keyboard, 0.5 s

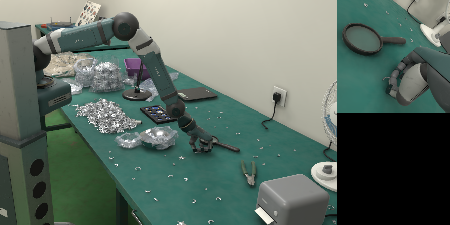R 167 720 1300, 2 100 6, 100 -1 -5, 0, tips 17 40 106, 19 53 108, 7 43 74. Base. Camera 715, 2 39 92, 100 -5 0

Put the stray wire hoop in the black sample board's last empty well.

> a12 r23 s19 i6 e9 l1 thumb 0 -2 0 index 0 1 1 middle 0 -1 -1
